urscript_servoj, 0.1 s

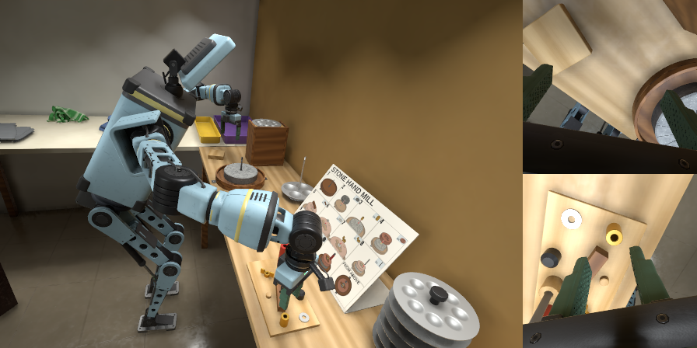R joints 133 76 -113 57 -82 85 -148, 448 -701 904, 0 1 -100, -79 -62 0, 40. L joints 121 72 -83 131 97 -97 -83, 380 312 965, 0 0 -100, 61 -80 0, 110. Torso joints 391. Base. Camera 230 -1136 1476, 21 87 -45, 98 -18 11
servoj([2.3207, 1.3330, -1.9776, 1.0000, -1.4288, 1.4811, -2.5873]) # right
rq_move(162) # right
servoj([2.1171, 1.2546, -1.4520, 2.2816, 1.6955, -1.6860, -1.4562]) # left
rq_move(0) # left
set_torso([0.391])
set_base([0.000, 0.000, 0.0000])

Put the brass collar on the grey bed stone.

servoj([2.3096, 1.3195, -1.9731, 0.9716, -1.4281, 1.4743, -2.5899]) # right
servoj([2.1179, 1.2509, -1.4522, 2.2815, 1.6954, -1.6878, -1.4518]) # left
set_base([0.000, 0.000, 0.0004])
